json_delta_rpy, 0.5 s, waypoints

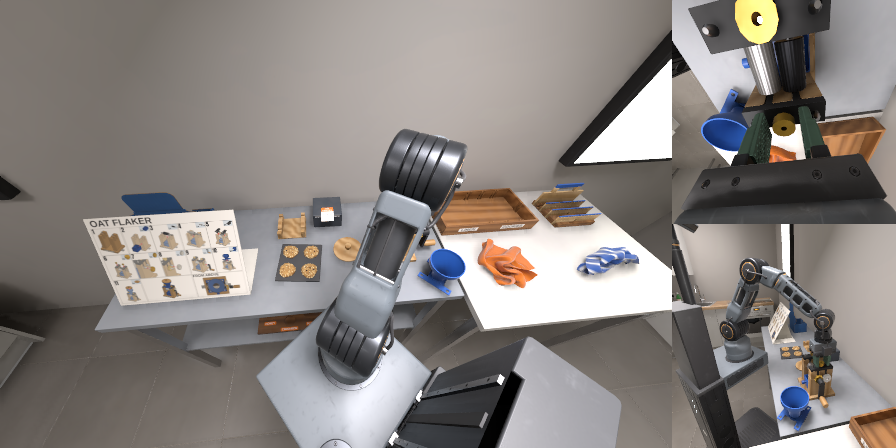R 176 -442 184, 0 0 -100, 78 -62 0, 36. Base. Head -44 49. Camera -4 112 742, 47 -46 -76, -70 -72 0

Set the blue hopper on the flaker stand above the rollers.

{"arm": {"position": {"x": -12.3, "y": 2.6, "z": 31.2}, "rotation": {"roll": -0.2, "pitch": -1.1, "yaw": -7.3}}}
